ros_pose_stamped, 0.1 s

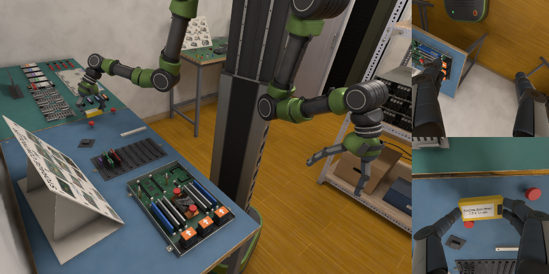R 231 -664 65, 0 0 -100, -96 28 0, 69, tips 0 -42 145, 12 45 146, -12 45 146. L 256 424 229, 19 -26 -95, 5 97 -25, 126, tips 0 75 145, 12 -74 147, -12 -74 146. Base. Camera 919 346 702, -73 -38 -57, -51 86 7
right_pose: {position: {x: 0.2308, y: -0.6637, z: 0.0649}, orientation: {x: 0.600, y: -0.800, z: 0.002, w: 0.001}}
right_gripper: {position: 0.0694}
right_thumb: {thumb_x: 0.0000, thumb_y: -0.0417, thumb_z: 0.1445}
right_index: {index_x: 0.0115, index_y: 0.0448, index_z: 0.1463}
right_middle: {middle_x: -0.0115, middle_y: 0.0449, middle_z: 0.1465}
left_pose: {position: {x: 0.2559, y: 0.4236, z: 0.2293}, orientation: {x: 0.011, y: 0.987, z: -0.129, w: 0.096}}
left_gripper: {position: 0.1261}
left_thumb: {thumb_x: 0.0000, thumb_y: 0.0747, thumb_z: 0.1453}
left_index: {index_x: 0.0115, index_y: -0.0741, index_z: 0.1465}
left_middle: {middle_x: -0.0115, middle_y: -0.0738, middle_z: 0.1464}
base: {forward: 0.0000, left: 0.0000, turn_left: 0.000}

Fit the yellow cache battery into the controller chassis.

right_pose: {position: {x: 0.2633, y: -0.6135, z: 0.0968}, orientation: {x: 0.660, y: -0.751, z: 0.001, w: 0.001}}
right_gripper: {position: 0.0549}
right_thumb: {thumb_x: 0.0000, thumb_y: -0.0083, thumb_z: 0.1359}
right_index: {index_x: 0.0115, index_y: 0.0157, index_z: 0.1413}
right_middle: {middle_x: -0.0115, middle_y: 0.0158, middle_z: 0.1415}
left_pose: {position: {x: 0.2563, y: 0.4243, z: 0.2290}, orientation: {x: 0.011, y: 0.987, z: -0.130, w: 0.096}}
left_thumb: {thumb_x: 0.0000, thumb_y: 0.0741, thumb_z: 0.1456}
left_index: {index_x: 0.0115, index_y: -0.0741, index_z: 0.1463}
left_middle: {middle_x: -0.0115, middle_y: -0.0737, middle_z: 0.1464}
base: {forward: -0.0001, left: 0.0000, turn_left: 0.000}
